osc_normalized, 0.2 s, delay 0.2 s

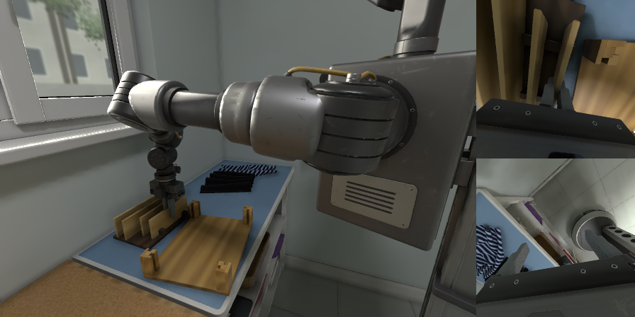R 399 -437 211, 0 0 -100, -100 0 0, 110. L 618 250 54, 0 0 -100, -93 -36 0, 8. Base. Camera -36 549 456, 68 -67 -29, -70 -71 -2

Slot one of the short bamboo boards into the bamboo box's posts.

[0.000, 0.000, 0.000, 0.000, 0.000, 0.000, -1.00, 0.001, -0.001, 0.118, 0.000, 0.000, 0.000, 1.00, 0.000, 0.000, 0.000]
